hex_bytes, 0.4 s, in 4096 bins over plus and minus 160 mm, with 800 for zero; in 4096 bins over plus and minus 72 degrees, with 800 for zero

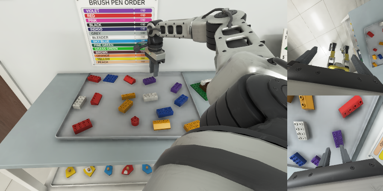R 51 374 618, 0 100 0, -44 1 90, 30. L -359 57 -6, 0 100 0, 60 0 80, 110. Base. Head -53 41. Camera 445, 0 65 76, 100 0 0

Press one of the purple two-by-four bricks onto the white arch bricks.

8B589E85A7FA8017F6B9A800800800800800800000800800800800800
